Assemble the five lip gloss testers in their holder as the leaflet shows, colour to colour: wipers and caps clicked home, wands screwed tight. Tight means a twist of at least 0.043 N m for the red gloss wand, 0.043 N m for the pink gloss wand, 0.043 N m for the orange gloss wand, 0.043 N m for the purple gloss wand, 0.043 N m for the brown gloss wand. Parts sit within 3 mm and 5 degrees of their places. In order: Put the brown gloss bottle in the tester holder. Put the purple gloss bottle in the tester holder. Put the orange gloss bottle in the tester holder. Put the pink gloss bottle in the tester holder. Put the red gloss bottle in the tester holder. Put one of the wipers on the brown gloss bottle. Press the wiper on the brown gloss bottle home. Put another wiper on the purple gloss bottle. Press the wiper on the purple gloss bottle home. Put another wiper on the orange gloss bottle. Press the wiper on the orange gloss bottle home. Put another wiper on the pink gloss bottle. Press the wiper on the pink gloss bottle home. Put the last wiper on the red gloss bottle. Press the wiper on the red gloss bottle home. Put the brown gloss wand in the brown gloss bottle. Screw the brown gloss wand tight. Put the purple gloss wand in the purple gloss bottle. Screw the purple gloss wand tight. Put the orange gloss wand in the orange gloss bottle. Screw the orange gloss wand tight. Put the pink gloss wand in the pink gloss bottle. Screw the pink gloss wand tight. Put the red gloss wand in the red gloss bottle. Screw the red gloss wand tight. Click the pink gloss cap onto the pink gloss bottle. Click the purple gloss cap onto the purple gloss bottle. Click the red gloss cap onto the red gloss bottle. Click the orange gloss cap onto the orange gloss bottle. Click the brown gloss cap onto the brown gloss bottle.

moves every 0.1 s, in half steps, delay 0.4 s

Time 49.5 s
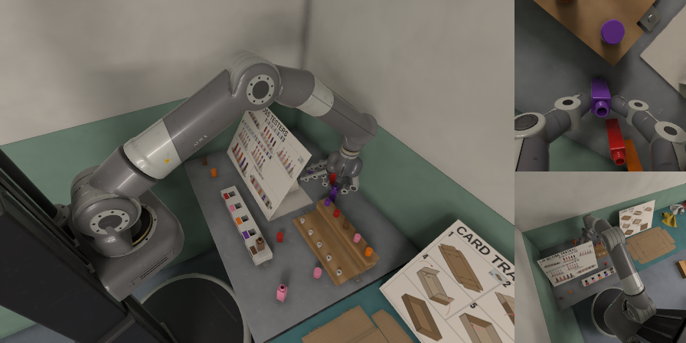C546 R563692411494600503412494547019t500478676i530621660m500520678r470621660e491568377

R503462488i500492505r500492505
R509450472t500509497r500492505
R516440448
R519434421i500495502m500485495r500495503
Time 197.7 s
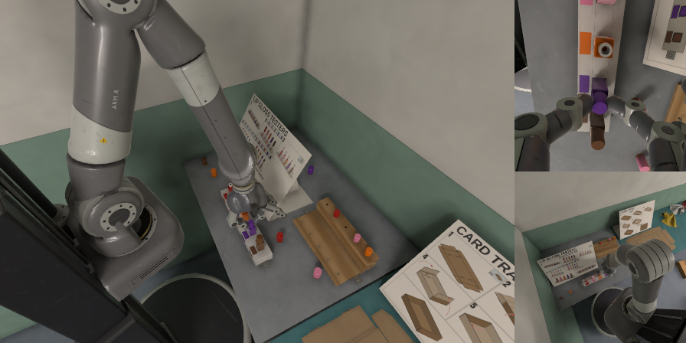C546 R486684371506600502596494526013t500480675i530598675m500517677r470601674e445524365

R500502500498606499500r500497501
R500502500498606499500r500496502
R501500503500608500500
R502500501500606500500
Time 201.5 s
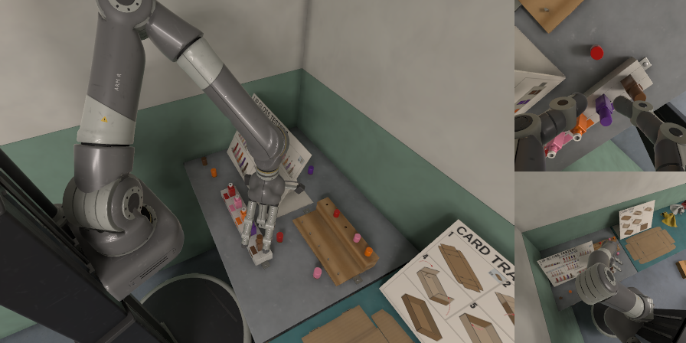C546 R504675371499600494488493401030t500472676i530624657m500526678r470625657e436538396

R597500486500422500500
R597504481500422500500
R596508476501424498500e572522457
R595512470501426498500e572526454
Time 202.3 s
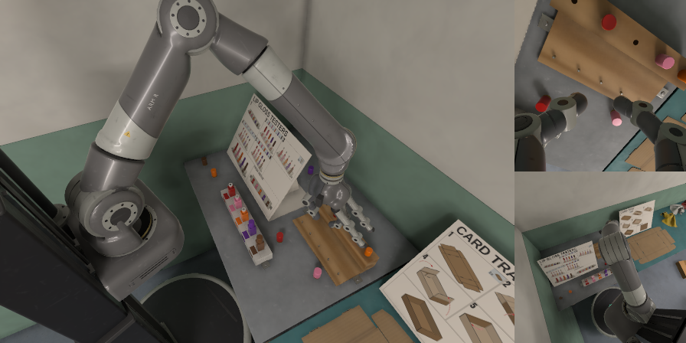C546 R548675364505600496588494453030t500472676i530624657m500526678r470625657e469544380

R564510449503460499500e547530448
R545506458501474498500
R526504472501486498500
R511500488
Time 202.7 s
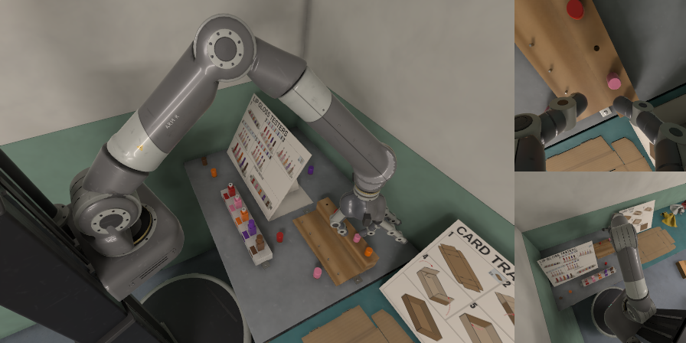C546 R568679354505600499600495500030t500472676i530624657m500526678r470625657e485551367

hold
hold
hold
hold
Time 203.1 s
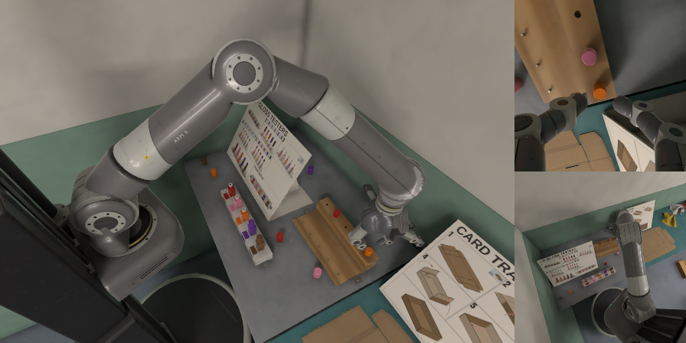C546 R575680347505600501599495514030t500472676i530624657m500526678r470625657e490555361

R501514503
R501528503
R501538503t500503499i500499500m500495499r500498502
R500538500t500503500i500500499m500497500r500499500
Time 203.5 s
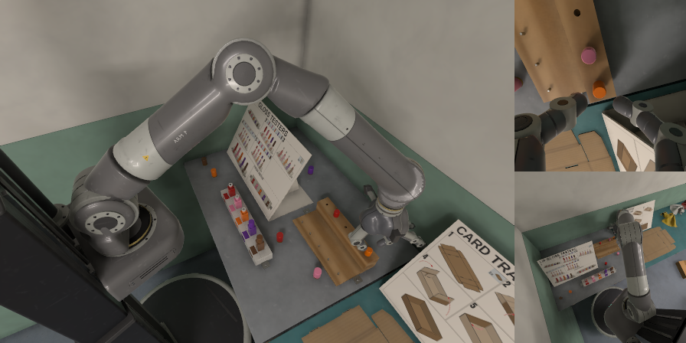C546 R574680347506600501599494513030t500472676i530624657m500526678r470625657e490555361

R498524499498498499500t500505500i500501499m500496500r500500499
R500508500499496497500m500496500r500501499
R500500500501500498500t500504500m500496500
Rt500504500m500496500
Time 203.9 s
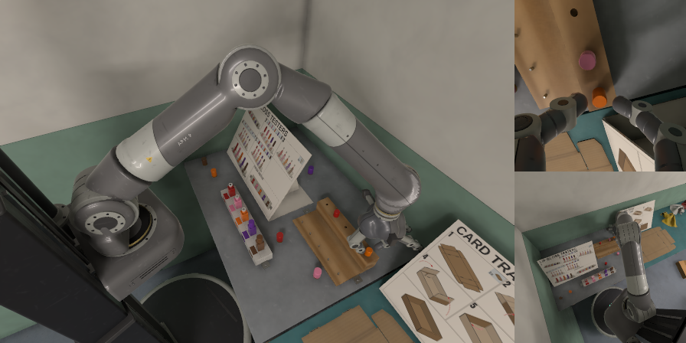C546 R574688348505600501599494513025t500475676i530623658m500523678r470623658e493559361

R500500500500502500500t500504500m500496500
Rt500499500m500501500
Rt500503499i500498502m500495498r500498502
Rt500506498i500493506m500489496r500493506
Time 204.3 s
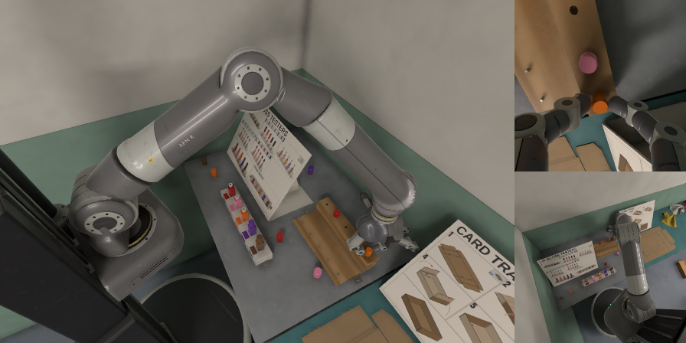C546 R575688348506600501599494514018t500478676i530625657m500519678r470625657e493559361

R500498500t500509497i500493506m500486495r500493506
R500490500i500492506r500492506
R500480500t500510496i500492506m500487495r500492506
R500470500i500492506r500492506
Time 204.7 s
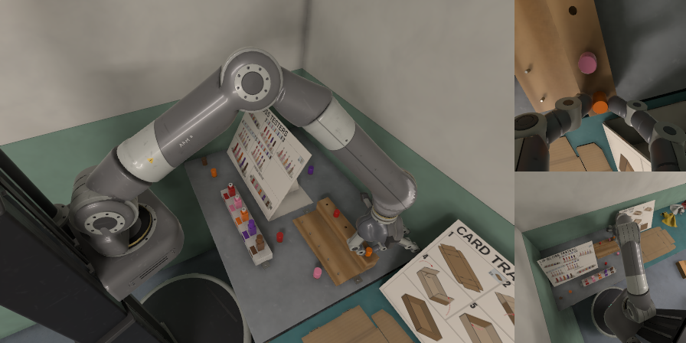C546 R575688348506600501599494513015t500479676i530623659m500518677r470622659e493559361

R500460500i500492505r500492505
R500450500t500509497i500492505r500492505
R500442500i500492505r500492505
R500440500i500492505r500492505
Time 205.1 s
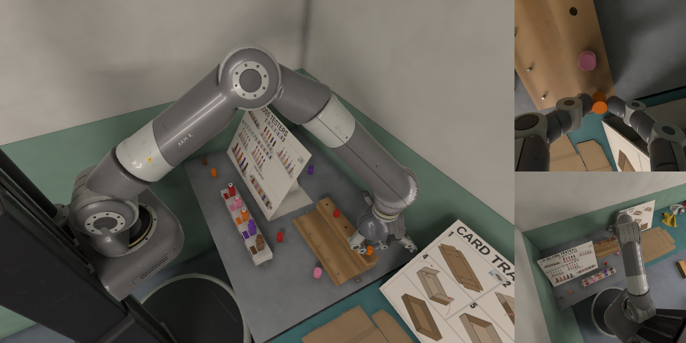C546 R575684348507600501599493513014t500480675i530613667m500517677r470612667e491557361

R497442501499498502500
R487458501499482502500
R473476501500464500500
R447478503502450501500
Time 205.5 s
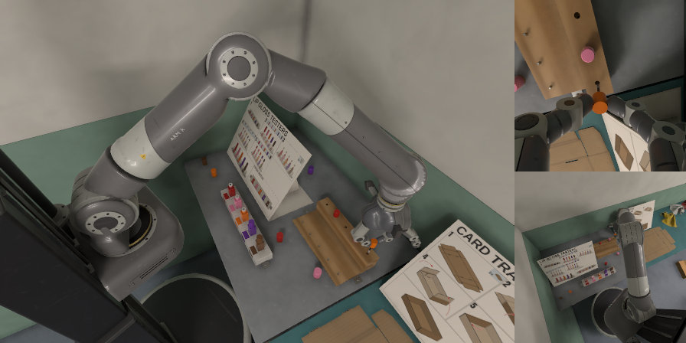C546 R575672348507600501599493513014t500480675i530603673m500517677r470603673e487551361

R425472507499440502500
R412468513499434502500
R407470517500430500500
R407474517500430500500
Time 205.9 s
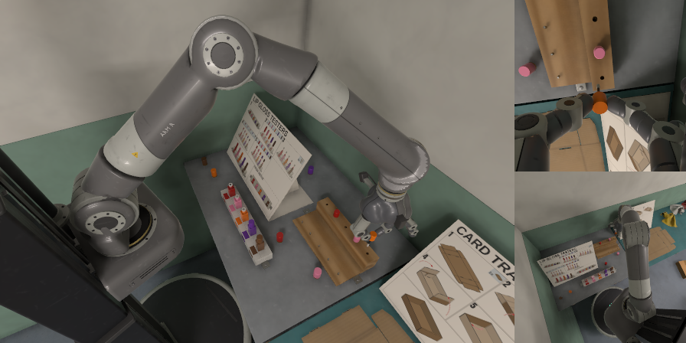C546 R568665348506600502593493537014t500480675i530600675m500517677r470600675e481543357

R404478520501430503500
R406482525501430503500
R408488529499428502500
R408494532499426502500
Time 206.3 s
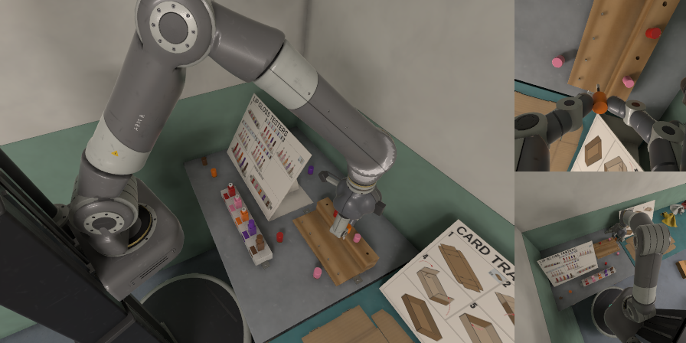C546 R548658351506600505561493579014t500480675i530599675m500517677r470599675e466530350

R410500536499428502500
R413506543501428503500
R414512548501428503500
R415520551499432502500
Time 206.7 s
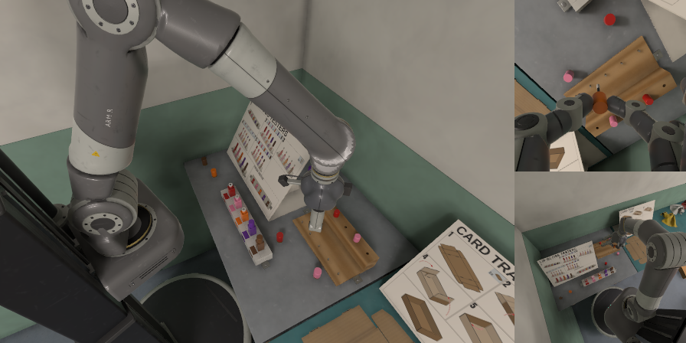C546 R527656357502600507511493599014t500480675i530599675m500517677r470599675e452522345

R415524554499436502500
R416526557501440503500
R416526559502446501500
R419524556502458501500
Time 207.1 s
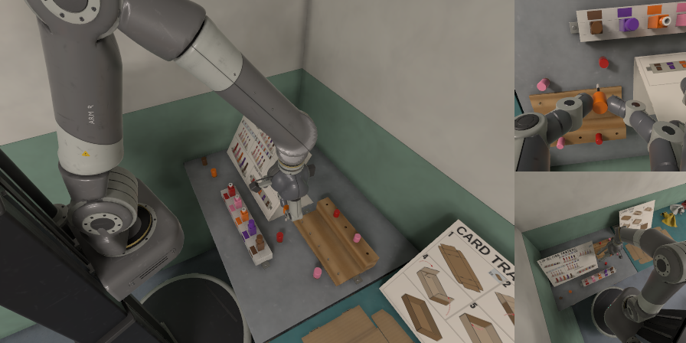C546 R508658367498600506457494590014t500480675i530599675m500517677r470599675e442518344

R426520549499468502500
R442514536500478500500
R460510524502488501500
R481504511
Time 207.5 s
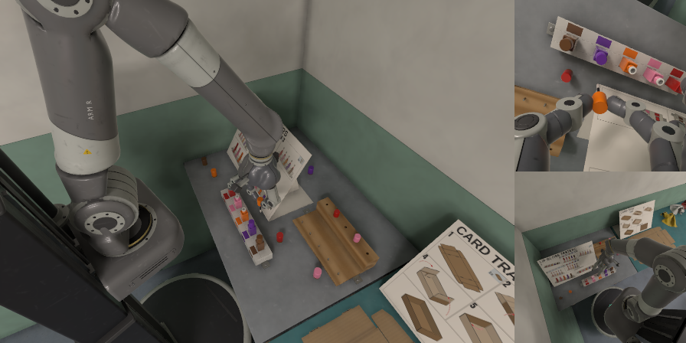C546 R489664379496600505425494566014t500480675i530599675m500517677r470599675e438517346

R495500504502498501500
hold
hold
R498508499
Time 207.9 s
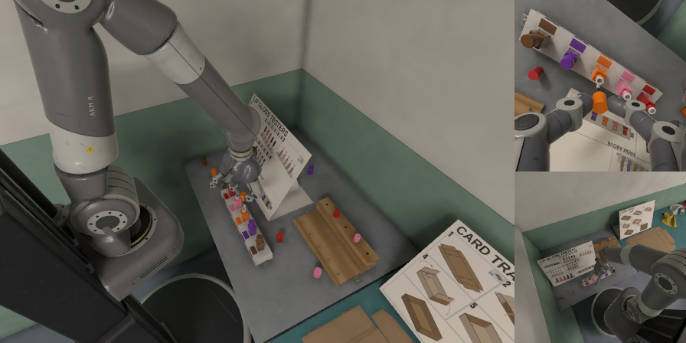C546 R480666385495600504418494557014t500480675i530599675m500517677r470599675e436517348

R497520501498500499500
R500540500
R500552500
R500550500
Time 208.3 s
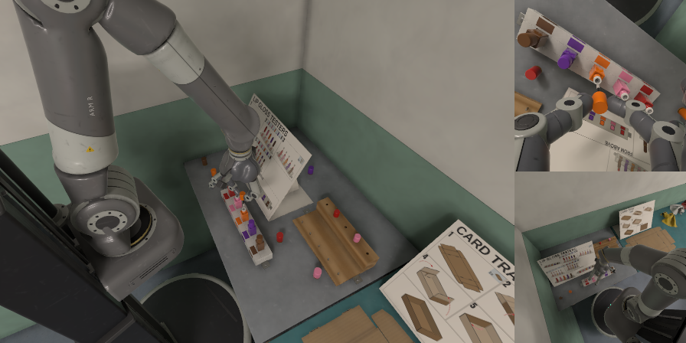C546 R480667385495600504418494556014t500480675i530599675m500517677r470599675e437517348

R500540500
R498530499
R500524500
R500520500
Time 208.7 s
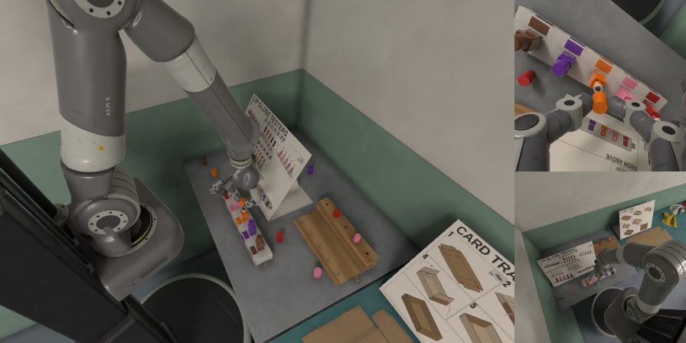C546 R480677385495600503418494556014t500480675i530599675m500517677r470599675e446521353

R500516500
R500510500
hold
hold
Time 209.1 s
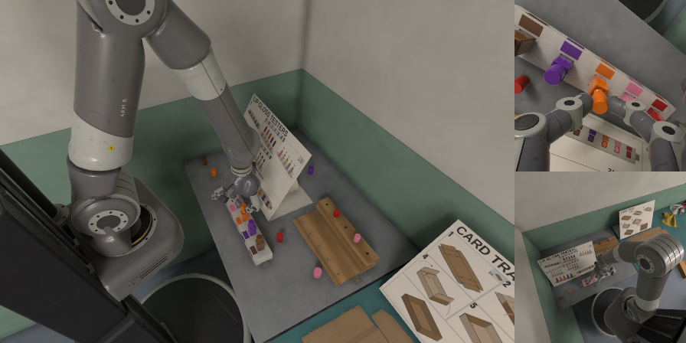C546 R480682385495600504418494556014t500480675i530599675m500517677r470599675e451523356

R500504500500530500500e494500513
R498504499500564500500
R497504501500586500500
R497504501500602500500
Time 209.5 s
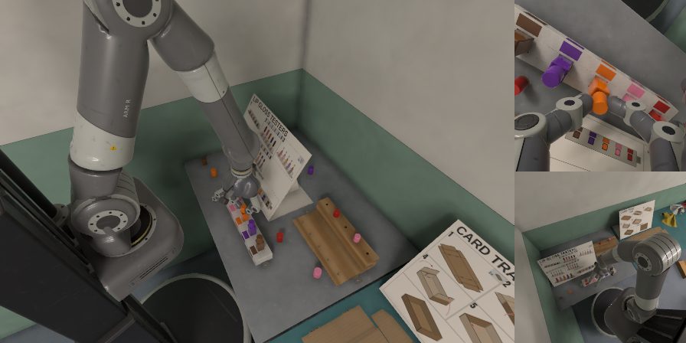C546 R480683385496600504418494556014t500480675i530599675m500517677r470599675e452524356

R498504499500608500500
R499504502500608500500
R499504502502610501500
R500504500502610501500
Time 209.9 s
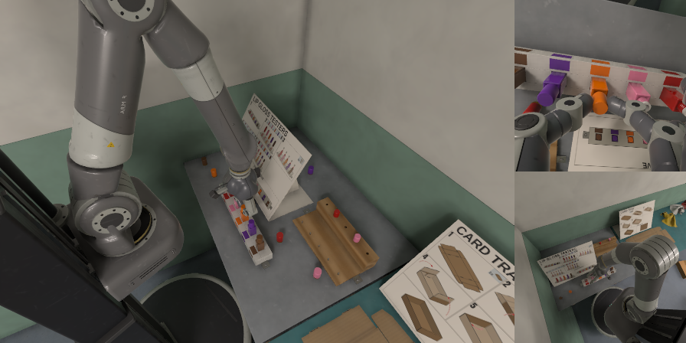C546 R480683385499600506465494594014t500480675i530599675m500517677r470599675e448523360

R500504500500608500500
R499504502499608502500
R499502502500610500500e464510550
R500502500500610500500
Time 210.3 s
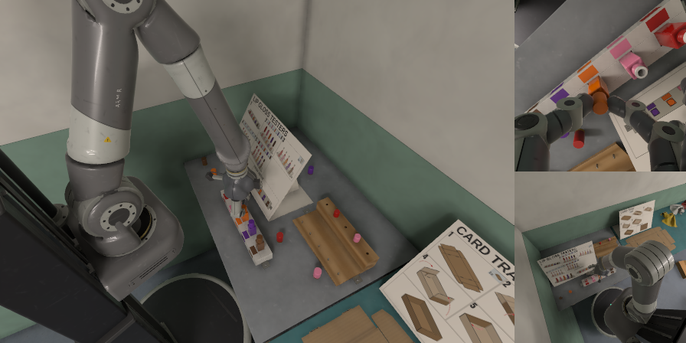C546 R480683385503600506546494589014t500480675i530599675m500517677r470599675e443523365

R499504502500608500500
R501504503500608500500
R502502501500610500500
R500502500500610500500
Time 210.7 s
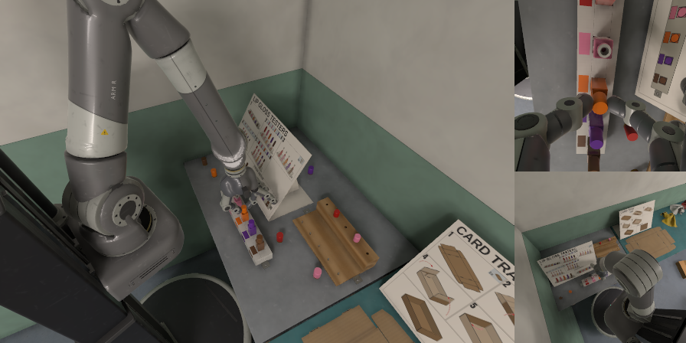C546 R480683385505600502596494526014t500480675i530599675m500517677r470599675e435525375

R500502500500608500500e454536565
R502502501500608500500
R502502501500610500500
R500502500500610500500
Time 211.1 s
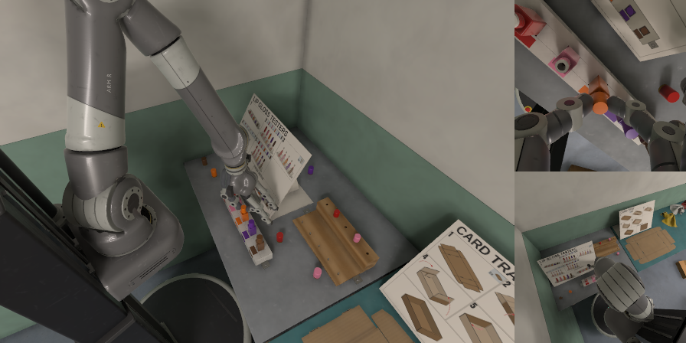C546 R480683385505600497584494447014t500480675i530599675m500517677r470599675e427529386

R500502500500608500500
R500502500500606500500
R500502500500592500500
R500502500500574500500
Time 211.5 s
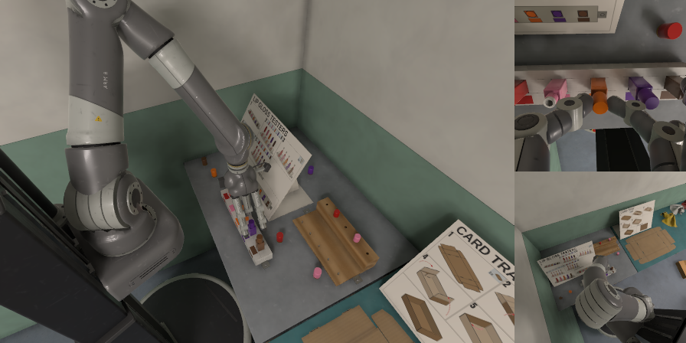C546 R480683385501600495517494402014t500480675i530599675m500517677r470599675e418538400

R500502500500542500500
R500502500502514501500
hold
hold
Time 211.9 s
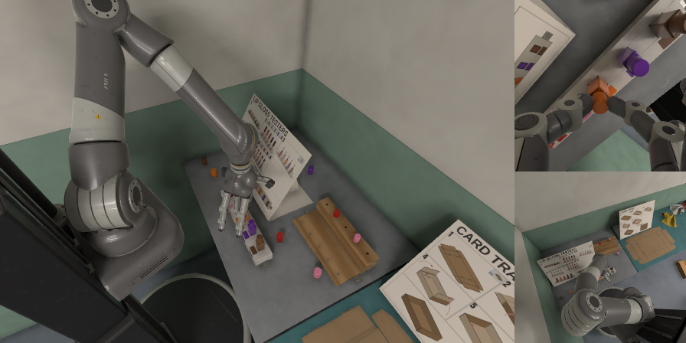C546 R480684385497600495451494413014t500480675i530599675m500517677r470599675e413547409

R499500502t500507498m500491497r500499500
R499498502500498500500t500502499m500497499r500499500
R499498502499488502500t500499500m500501500r500501500
R499496502497472501500t500498500m500502500r500501500
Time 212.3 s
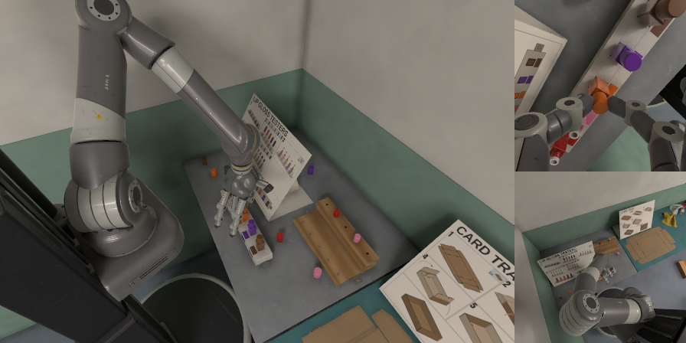C546 R480684385497600496445495416014t500480675i530599675m500517677r470599675e413547409

R499492502498436499500t500497500m500503500
R497492501500400500500t500496500m500503500
R498494499500386500500i500502499r500501499
R498496499500386500500t500497500i500512492m500502500r500512492
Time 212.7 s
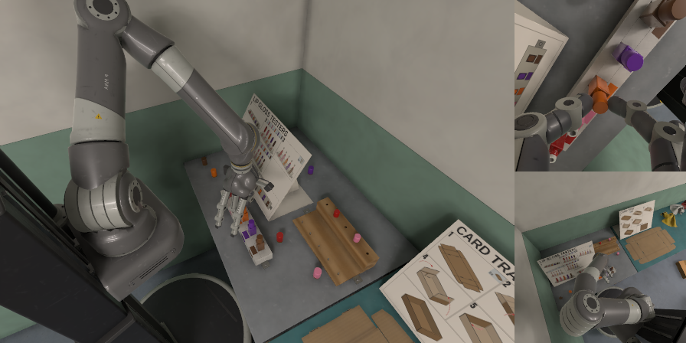C546 R480683385497600494455493411017t500479676i530599675m500519678r470600675e413546408

R498496499500386500500i500514491m500502500r500515491
R500498500500386500500i500515490m500502500r500516489
R500500500500386500500t500499500i500514489r500513490
R498500499500386500500i500510492r500508493
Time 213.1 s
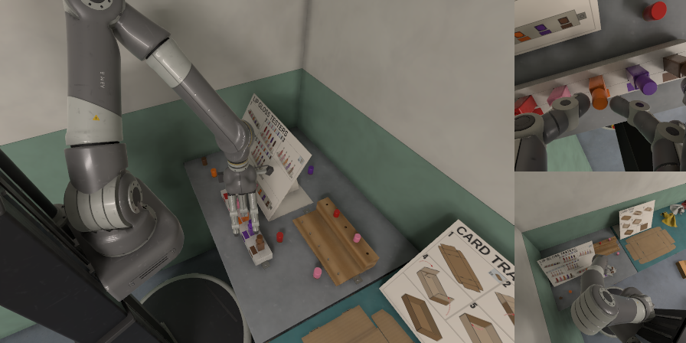C546 R480682385502600494534494406024t500475676i530603673m500522678r470602673e418535396

R499498497500386500500i500507494r500510491
R499498497499386502500r500509492
R501500498499388502500r500505496
R500500500500390500500i500501499r500505496
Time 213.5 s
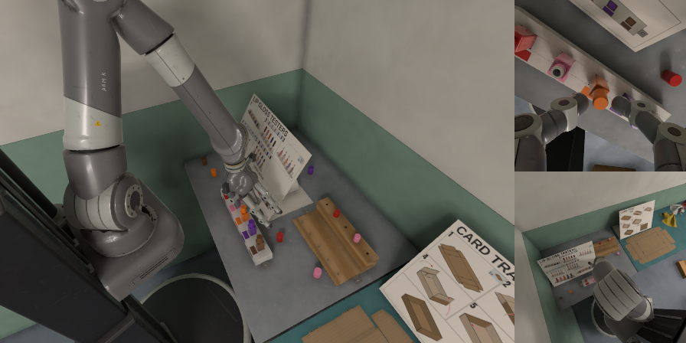C546 R480682385506600498594493467027t500474676i530621660m500524678r470617663e427526382

R501500498502392501500r500502498
R501500498502392501500
R501500498500392500500r500502498e527498470
R500500500500392500500
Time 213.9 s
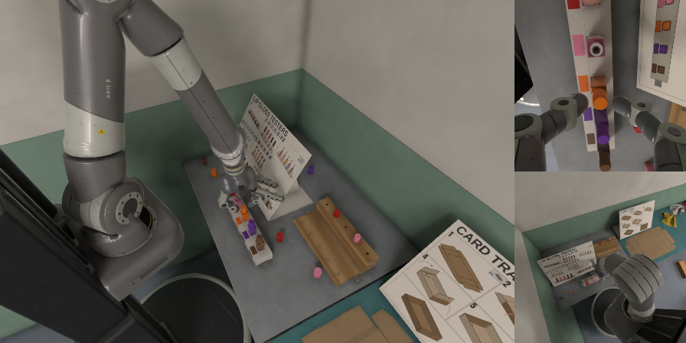C546 R480682385506600503586494551027t500474676i530624657m500524678r470624658e436523370

R500502500499390502500
R503506499499388502500t500501500m500499500r500502498
R503506499500398500500t500502499i500500501m500497499
R502506501500416500500t500501500i500501500m500500501
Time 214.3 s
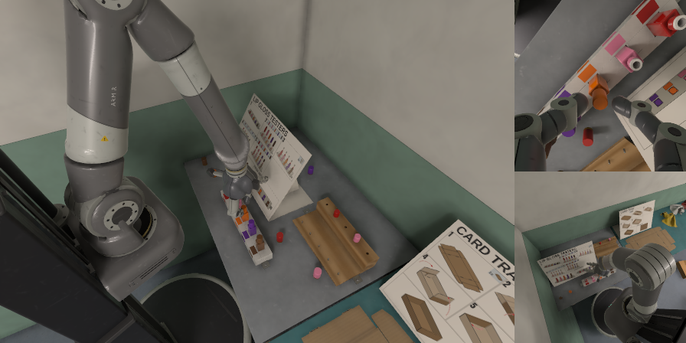C546 R479682385502600506519494598027t500474676i530624657m500524678r470623659e443522363

R500504500500448500500t500504500m500496500
R500502500500480500500
Rt500504500m500495500
Rt500504500m500496500
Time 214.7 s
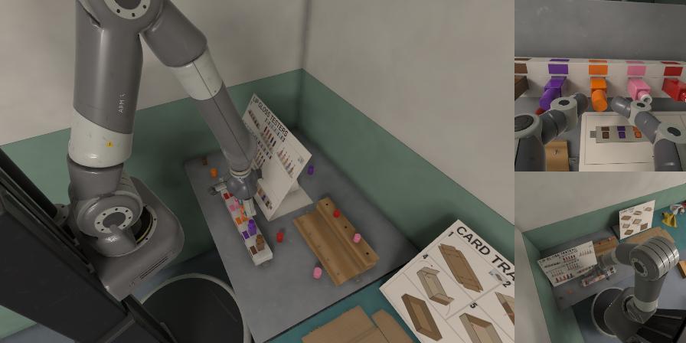C546 R480683385497600505441494581025t500475675i530625657m500523678r470622659e449523359

Rt500504500m500496500
Rt500501500m500498499
Rt500504499i500496503m500492497r500501499
Rt500508497i500493506m500485494r500497503
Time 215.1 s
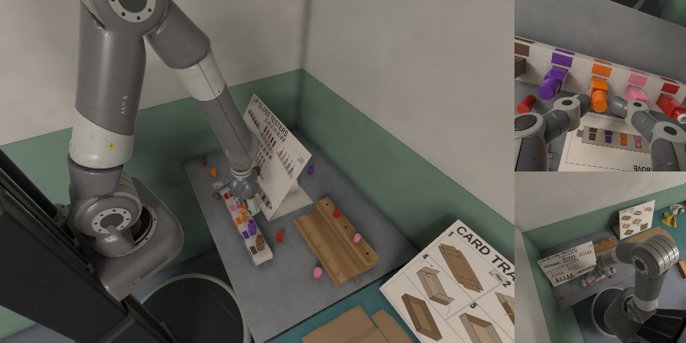C546 R480683385496600505438494578017t500479676i530625657m500519678r470622660e450523359

Rt500510496i500493506m500483493r500493506
Rt500512496i500492506m500483494r500491507
R500500500500522500500i500492506r500492506
R500502500502552501500t500511496i500492506r500494504
R498502499502580501500i500492505m500483493r500495503
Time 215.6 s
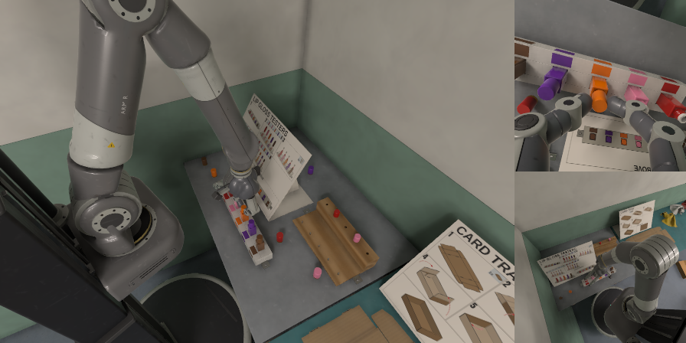C546 R480683385496600505438494578014t500479676i530620661m500517677r470620662e450523359

R498502499500600500500i500492505r500495503
R497502501500608500500i500492505r500494504e472500531
R497502501500610500500i500492505r500494504
R498502499500610500500
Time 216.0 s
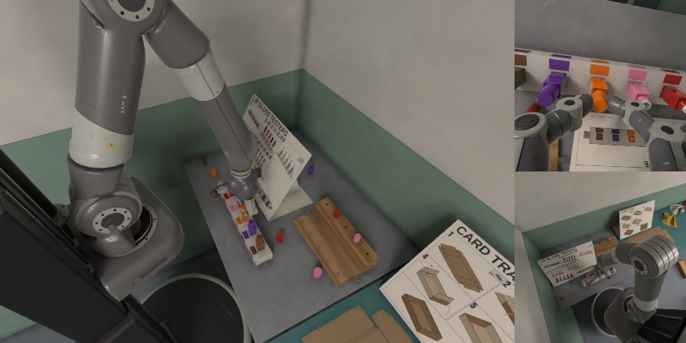C546 R480683385497600506461493592013t500480675i530611668m500517678r470610669e448523360

R500502500500610500500r500499500
R499502502500612500500
R499502502500610500500r500500499
R499502502499610502500r500497501
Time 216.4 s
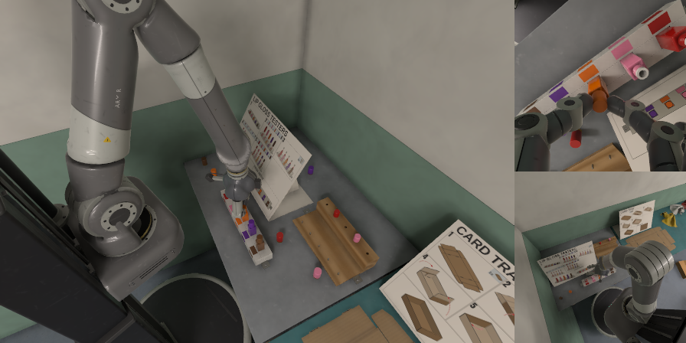C546 R480683385503600506542493591013t500480675i530601674m500517678r470603673e442523366

R499502502499610502500r500495502
R499502502498610499500r500494503e452524564
R499502502498610499500
R499502502500610500500
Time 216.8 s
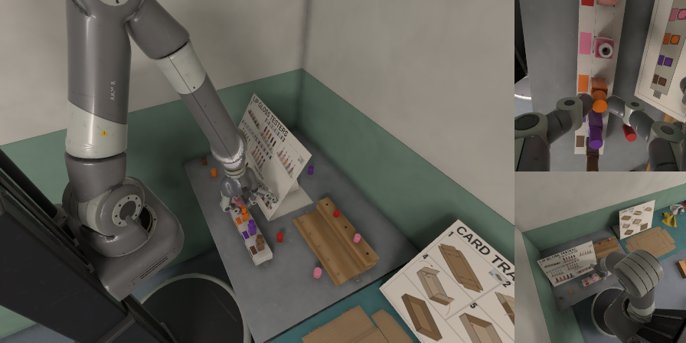C546 R480683385506600502596494528013t500480675i530599675m500517678r470602673e434525376

R502502501500610500500
R502502501500610500500
R502502501500610500500e459550569
R500502500500610500500
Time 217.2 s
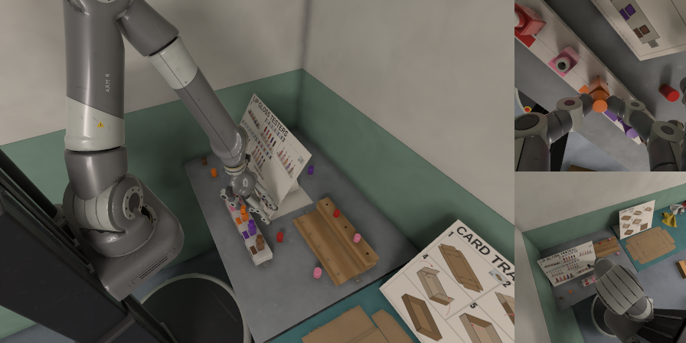C546 R479683385505600497584494446013t500480675i530599675m500517678r470596676e424530389

R502502501500610500500
R502502501500598500500
R501502498499582502500
R500502500499552502500
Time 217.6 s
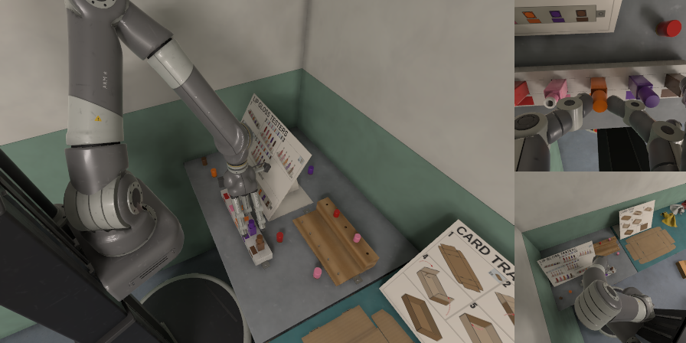C546 R480683385501600494515494401013t500480675i530599675m500517678r470596676e415540403

R500502500500520500500
hold
hold
R500500500t500510496m500485494r500499500
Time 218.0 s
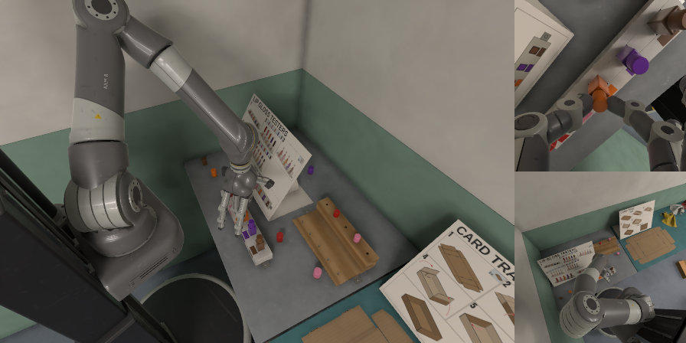C546 R480684385497600494448493415013t500480675i530599675m500517678r470595676e412549411

R500498500500496500500t500504499m500493498
R500498500500486500500t500499500m500501500r500501500
R500496500500470500500t500498500m500502500r500501500
R500490500500436500500t500497500m500502500
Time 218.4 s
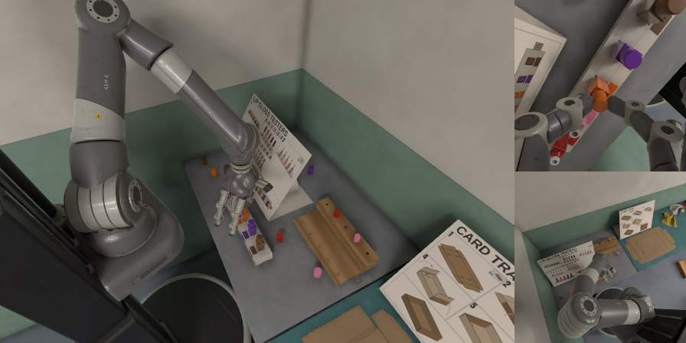C546 R480684385497600495445494417013t500480675i530599675m500517678r470595676e411549411

R498486499500402500500t500496500m500503500
R498488499500388500500t500495500i500510494m500505500r500511494
R498492499500384500500t500497500i500515491r500517490
R500496500500384500500i500515490r500518489
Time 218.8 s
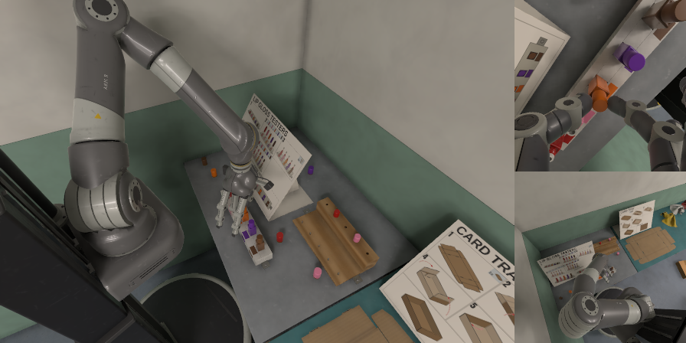C546 R480683385498600494461494408018t500478676i530599675m500519678r470596676e412545407

R500498500500386500500i500512491r500516489
R498498499500386500500i500510492r500512491
R498498499500386500500i500509493r500508493
R501500498500386500500i500506495r500505496
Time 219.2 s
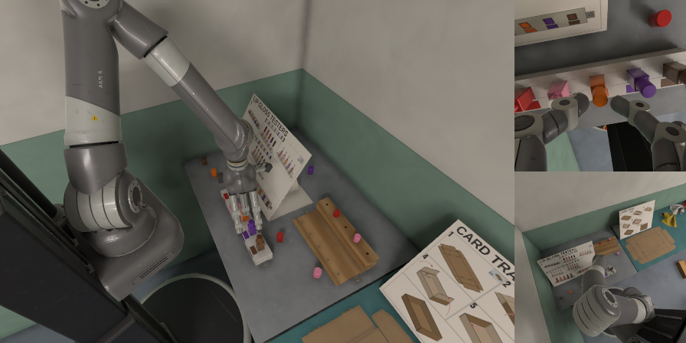C546 R480681385503600495544494411026t500474676i530610669m500524678r470608669e419532393

R499500497500386500500
R499500497500388500500
R501498498500392500500i500501499
R501500498500392500500
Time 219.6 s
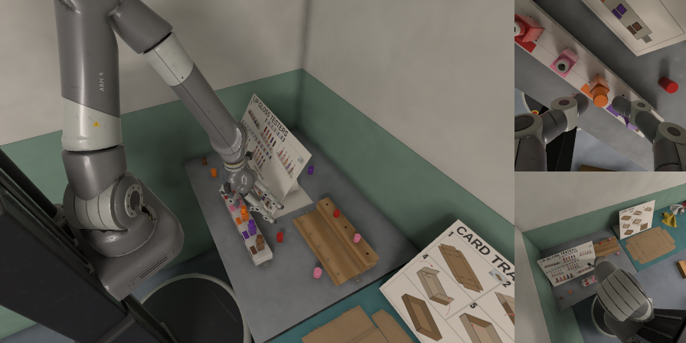C546 R480680385506600499597494478027t500474676i530623659m500524678r470622659e428525378

R500500500499392502500
R501500498499394502500e525498474
R503500499500394500500
R502506501502394501500
